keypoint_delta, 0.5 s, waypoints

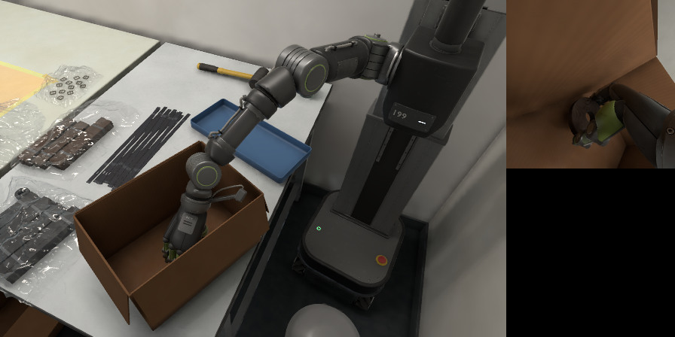R -124 728 365, -6 100 4, -33 2 -95, 72, tips 16 5 114, 25 93 112, 6 94 114, -12 87 111, -29 87 96. Camera 797, 2 75 66, 100 -2 0

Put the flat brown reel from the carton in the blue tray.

R496337598491502485505500513t503529498i499489502m500486500r500500500l500500500
